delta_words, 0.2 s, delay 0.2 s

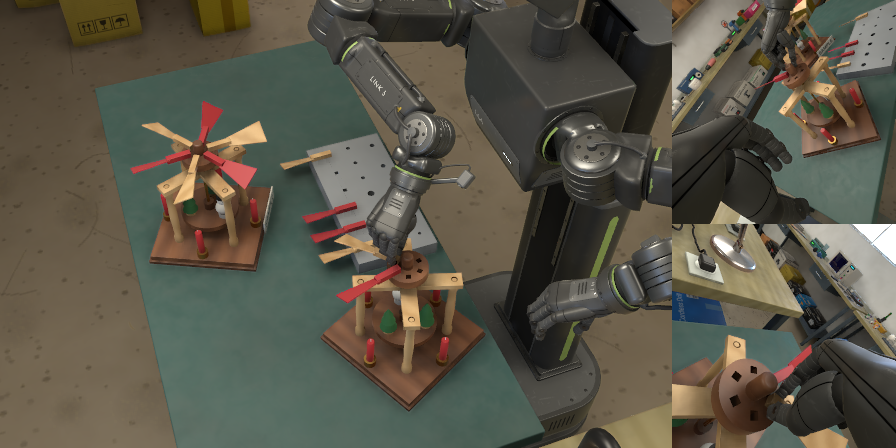R 81 1016 815, -3 100 -5, -53 -6 -84, 0, tips 13 32 104, 13 49 106, 5 37 53, -8 36 47, -19 35 43. L 308 970 651, 0 100 0, 96 0 -28, 36, tips 12 -15 104, 18 -63 105, 3 -64 105, -10 -64 102, -23 -66 92. Base. Camera 1233, -1 75 66, 100 1 0

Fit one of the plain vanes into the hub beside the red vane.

R left 1 down 1 near 3 ccw 5t504521491i504477489m500500500r500499500l500500500 L left 1 near 1 tipaway 0 open 1t500500500i500500500m500500500r500499500 B500500500
